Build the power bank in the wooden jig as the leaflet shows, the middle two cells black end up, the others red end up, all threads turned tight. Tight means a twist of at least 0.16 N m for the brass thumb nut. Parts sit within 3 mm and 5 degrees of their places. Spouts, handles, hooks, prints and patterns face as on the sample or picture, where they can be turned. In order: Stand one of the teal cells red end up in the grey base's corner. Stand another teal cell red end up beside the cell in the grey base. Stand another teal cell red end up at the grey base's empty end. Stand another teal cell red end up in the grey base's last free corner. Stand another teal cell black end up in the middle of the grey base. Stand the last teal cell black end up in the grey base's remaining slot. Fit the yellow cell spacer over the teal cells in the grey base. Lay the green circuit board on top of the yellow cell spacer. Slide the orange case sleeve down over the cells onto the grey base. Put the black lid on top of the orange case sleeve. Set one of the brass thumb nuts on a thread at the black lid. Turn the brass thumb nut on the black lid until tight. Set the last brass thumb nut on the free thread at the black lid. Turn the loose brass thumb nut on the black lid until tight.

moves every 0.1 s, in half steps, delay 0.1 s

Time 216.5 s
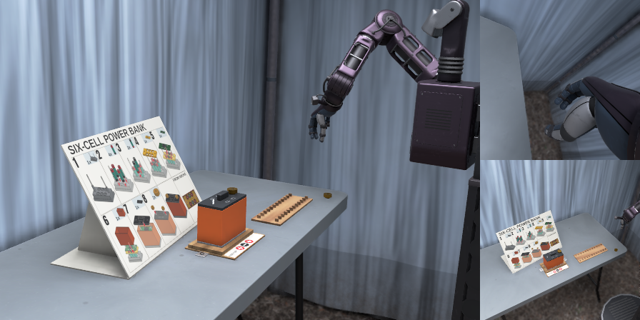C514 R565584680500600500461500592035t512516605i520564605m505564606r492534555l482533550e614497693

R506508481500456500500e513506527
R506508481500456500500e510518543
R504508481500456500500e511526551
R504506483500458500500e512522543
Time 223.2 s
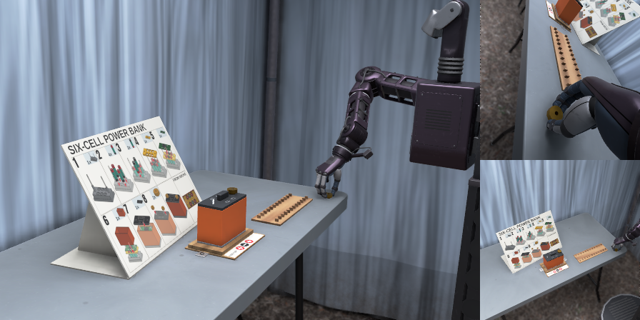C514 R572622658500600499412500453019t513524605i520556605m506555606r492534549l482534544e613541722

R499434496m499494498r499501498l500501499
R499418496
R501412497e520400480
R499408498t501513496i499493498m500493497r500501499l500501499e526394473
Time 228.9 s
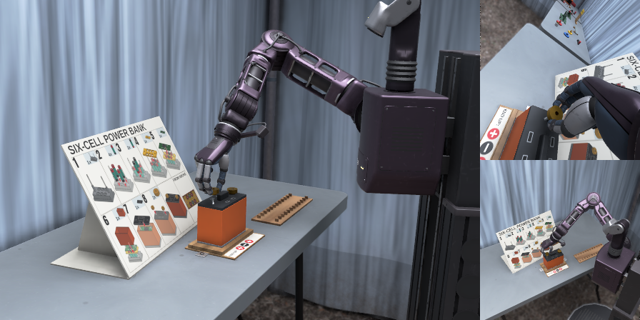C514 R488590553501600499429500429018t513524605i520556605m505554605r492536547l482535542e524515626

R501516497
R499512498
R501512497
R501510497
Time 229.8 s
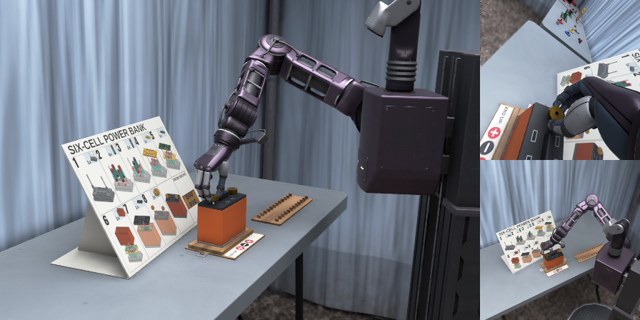C514 R487594553501600499429500429018t513524605i520556605m505554605r492536547l482535542e522518626

R503508497
R503504497503500501500
R504502499502522499500
R501502497502552499500
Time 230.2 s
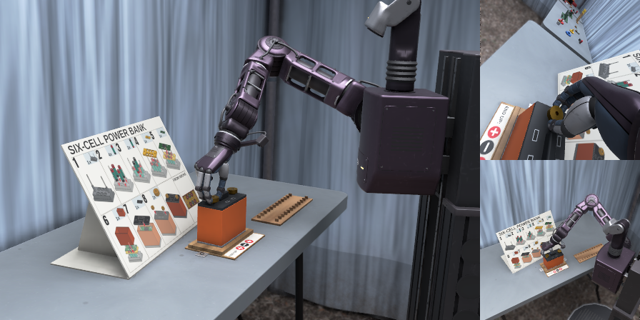C514 R488595553500600500429500429018t512524605i520556605m505554605r492536547l482535542e522519625

R503502497500586500500t501513496i499493498m500494498e483508466
R503502497500610500500t502514496m500493498
R501502497500622500500t502515495i499492498m500492497e477494412
R503502497500624500500e485480388
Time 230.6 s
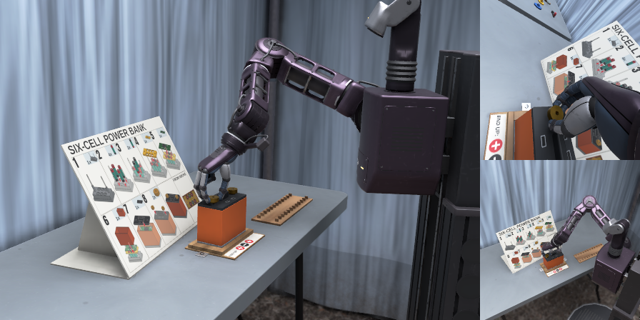C514 R488595553501600500405501469018t512525604i520556605m505554605r492536547l482535542e519520620

R503502497503624501500e503454362
R501500497503626501500t502516495m500493498
R501500497503628501500e507490384
R501502497500622500500e513496392
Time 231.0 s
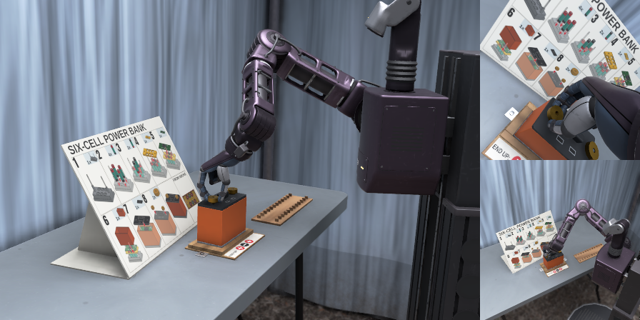C514 R488595552500600500417500556018t512525604i520556605m505554605r492536547l482535542e519515593

R501500497500606500500e523488397
R501500497500584500500e523492419
R501500497500550500500
hold
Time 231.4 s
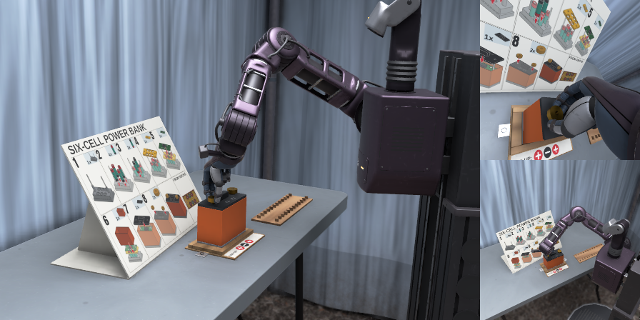C514 R488595552500600499468501595018t512525604i520556605m505554605r492536547l482535542e522513578

R502500499500504500500
hold
hold
R502500499500498500500t501508498i500496499m500496499
R500500500500496500500t500499500i500499500m500499500
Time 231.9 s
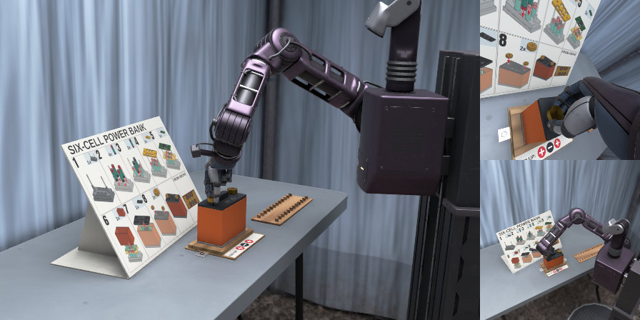C514 R488595552500600500472500596018t512525604i520556605m505554605r492536547l482535542e522513578

R500498500500496500500t500498500i500502500m500502500
R499498498500492500500t500496500i500504500m500504500
R499498498500472500500i500504500m500504500e495498521
R500498500500446500500i500502500m500503500e486502548
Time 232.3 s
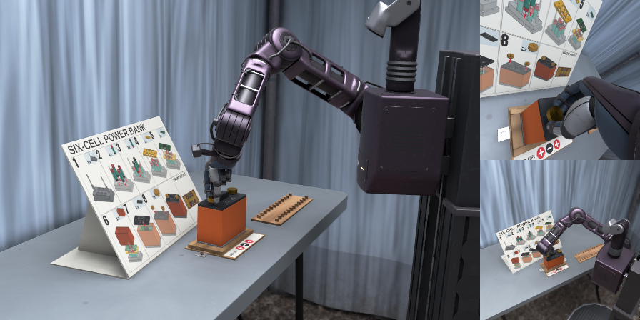C514 R488595552500600500469501595023t512522604i520558605m505556606r492536547l482535542e523513578

R503498501500416500500i500499500m500503500e477510581
R503498501501396502500t500499500i500499500r500500503l500499501
R502500499499384503500r500499504l500498504
R502498499498380501500i500501500r500498506l501497504
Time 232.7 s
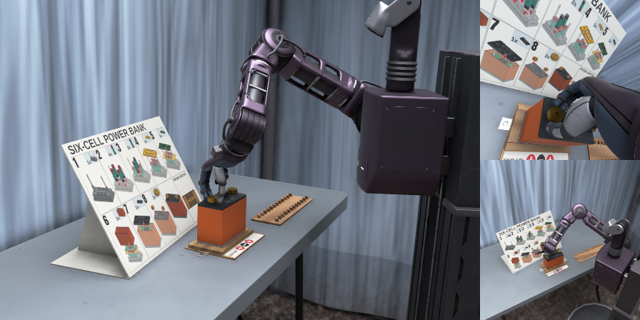C514 R488595552500600500422500563027t512520604i520559605m505560606r492536548l482535543e520513594

R504498499499380498500m500500499r500499503l501499505e492528625
R502498499500380500500r500500503e494548635
R498500501498382501500r500500502
R498500501498384501500l500500502
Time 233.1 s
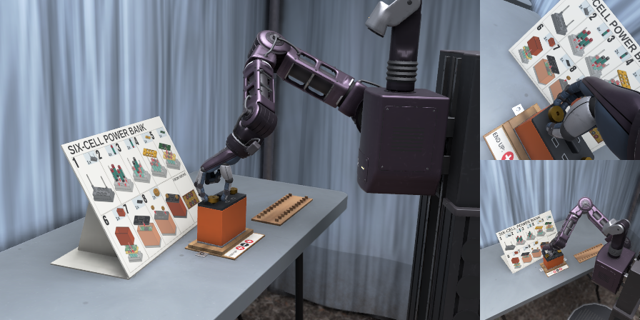C514 R488595552501600500401501488028t512519604i520560605m505560605r492535553l482533548e519518617

R500500500498400501500e519504561
R500500500499420503500t500505500i500496500m500496500r500499501
R499498498499452503500
R501498497500478500500t500505500i500496500m500496500
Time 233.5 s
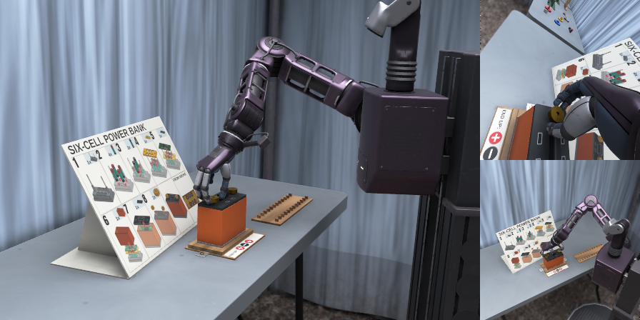C514 R488595553500600500426500433024t512521604i520558605m505559605r492534555l482533550e522518625

R501500497501492497500t500504500i500495500m500496500
R501500497502496499500t500499500i500495500m500501500
Rt500502499i500499500m500499500
R502500499500506500500t501509498i499498499m500497499r500500499l500500499
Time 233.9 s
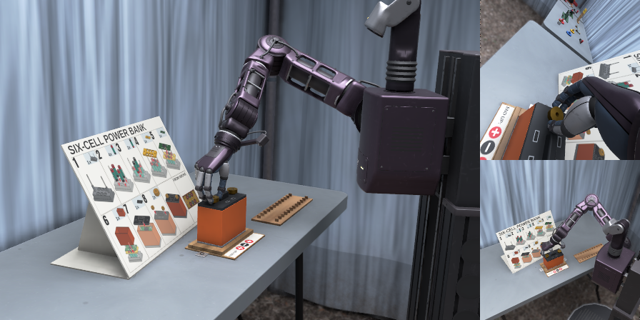C514 R488595552500600500430500428021t512522605i520555606m505557605r492534555l482533550e522518625

R502500499500528500500t501512496i499497498m500495498r500500497l500500498
R502500499500554500500t501509498m500496499l501500498
R501500497500586500500t501509497i499495498m500495498l501500498e483504461
R499500496500608500500r500500498l501500498
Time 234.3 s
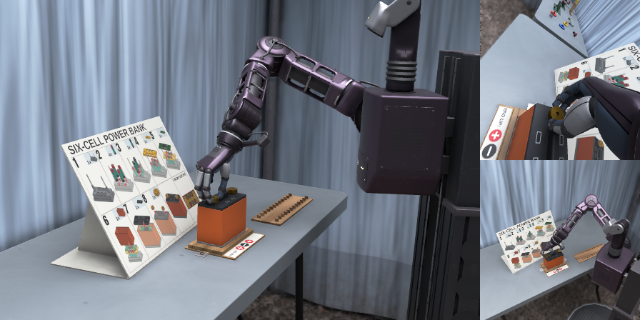C514 R488595553501600500416500446019t513525604i520556605m505557605r492534553l482533548e520519623

R499498496501620502500i499494499m500494498r500500498l500500498e478492408
R501498497500622500500t500511497i499494499r500500498l500500498e487482392
R501498497502624499500t500513496i499494499m500494498r500500498l500500498e503460368
R499498498503624501500t500514496r500500498
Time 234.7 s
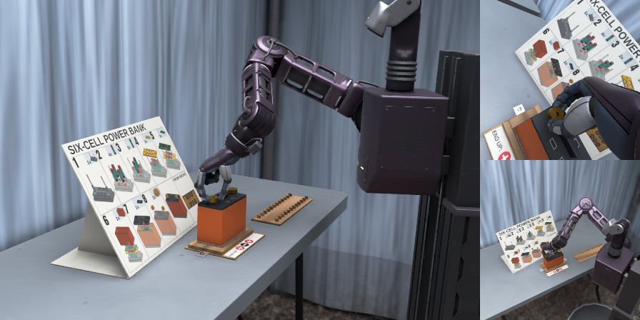C514 R488595552501600499400501510018t513525604i520555605m505556605r492534551l482533546e518518609

R500498500503624501500r500501498l500501498e507490388
R500500500501620502500i499494498e514494396
R500498500500602500500e523486403
R502498499500580500500e524490422
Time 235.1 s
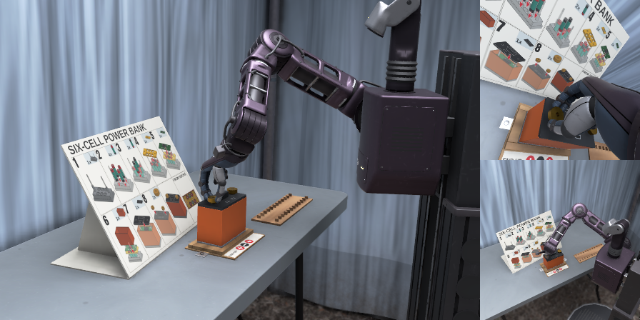C514 R487595552500600500446500584018t512525604i520554605m506556605r492534548l482534544e521513583

R502498499500546500500t502514496r499501499l500501499
R502498499500520500500
hold
hold
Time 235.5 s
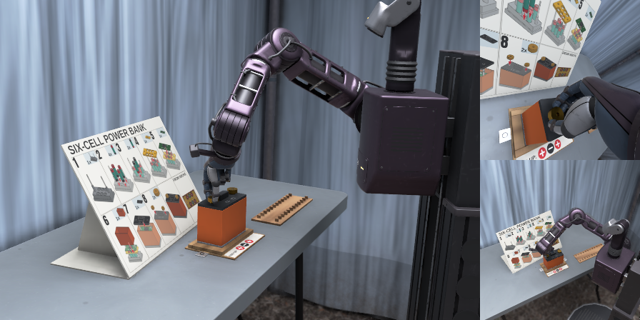C514 R487595552500600500472500596018t512525604i520554605m506556605r491535547l482535543e523513577

hold
hold
R504498500
R505498502
hold
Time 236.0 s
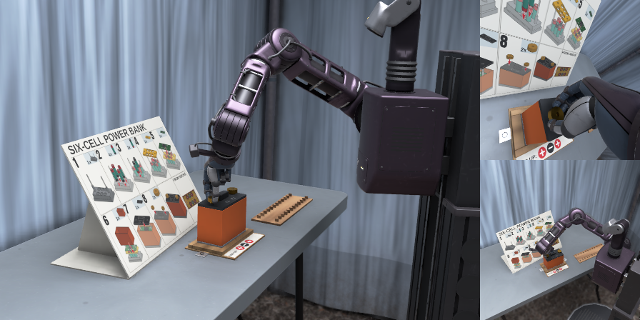C514 R488595552500600500472500596018t512525604i520554605m506556605r491535547l482535543e523513577

hold
R503498501500498500500t501510497i499496499m499495498r500501500
R503498501500496500500t500503499i500498499m500498499
R503498501500494500500t500499500i500501500m500501500r500499500
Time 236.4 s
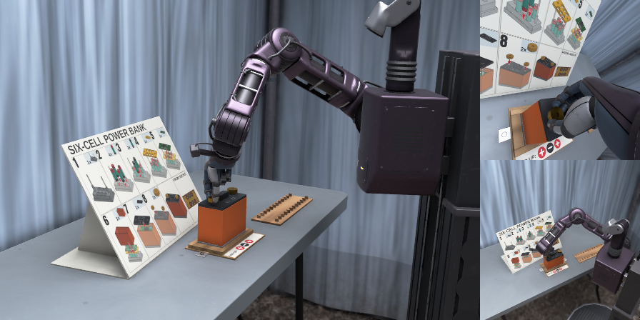C514 R488595552500600500471500596018t513524604i520555605m505556605r491536547l482535543e523513577

R503498501500492500500t500497500i500503500m501504500r500499500
R504498500500472500500i500504500m500504500e495498526
R503500501500448500500m500502500e485504551
R503500501500416500500t500499500i500501500e477512581
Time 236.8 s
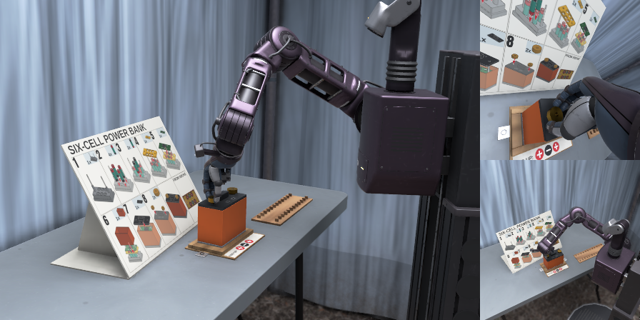C514 R488595552501600500460500592025t513521604i520558605m506560605r491535547l482535543e522512579

R501500502501396502500m500499500
R502500499498384501500
R502498499498380501500t500499500r500500502l500500501
R504498499500380500500i500501500e492528625
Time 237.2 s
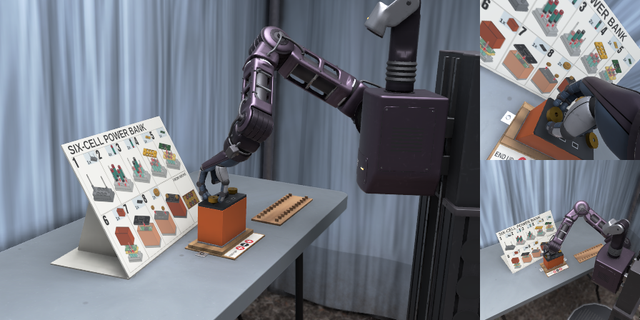C514 R488595552501600500411501546026t513521604i520558605m506559605r491535547l482535543e520513594

R503500501500380500500t500499500m500501500r500501504l500498504e494548635
R501500502498382501500t500499500r500500503l500499503
R498500501498384501500
R499498498498398501500r500500502l500500501e520504563
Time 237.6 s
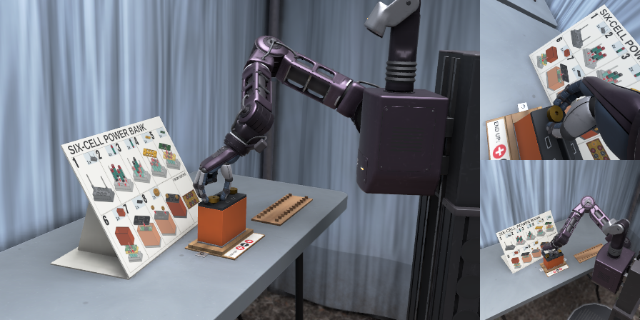C514 R488595553500600500408501461027t513519604i520559605m506560605r491535551l481534546e520519621

R499498498498422501500t500504500i500496500m500496500r500499504l501499504
R499498498500452500500
R501500497500478500500t500504500m500496500
R501500497500492500500t500504500i500501500m500501500
